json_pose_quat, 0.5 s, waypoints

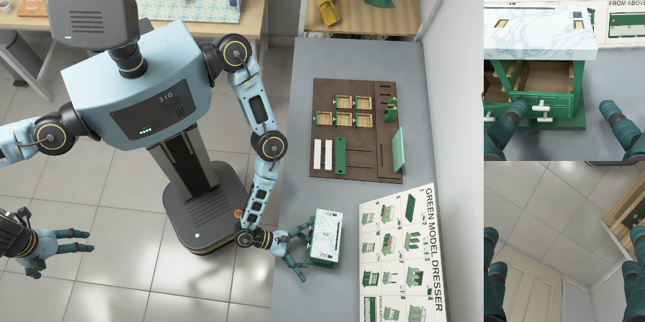R 315 -356 438, 0 0 -100, 0 100 0, 112, tips 19 -66 131, 19 66 131, -19 66 131, -19 -66 131. L 546 226 81, 60 73 -34, 77 -64 0, 112, tips 19 92 115, 19 -92 115, -19 -43 132, -19 43 131. Base. Camera 674 15 1261, -40 13 -91, 46 88 -7
{"right": {"position": [0.315, -0.356, 0.438], "rotation": [0.001, 0.000, -1.000, -0.001], "gripper": 0.112, "thumb": [0.019, -0.066, 0.131], "index": [0.019, 0.066, 0.131], "middle": [-0.019, 0.066, 0.131], "ring": [-0.019, -0.066, 0.131]}, "left": {"position": [0.546, 0.226, 0.081], "rotation": [0.246, -0.741, -0.348, -0.519], "gripper": 0.112, "thumb": [0.019, 0.092, 0.115], "index": [0.019, -0.092, 0.115], "middle": [-0.019, -0.043, 0.132], "ring": [-0.019, 0.043, 0.131]}, "base": [0.000, 0.000, 0.000]}

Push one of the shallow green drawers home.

{"left": {"position": [0.548, 0.228, 0.080], "rotation": [0.245, -0.742, -0.347, -0.519], "thumb": [0.019, 0.091, 0.116], "middle": [-0.019, -0.041, 0.131]}}
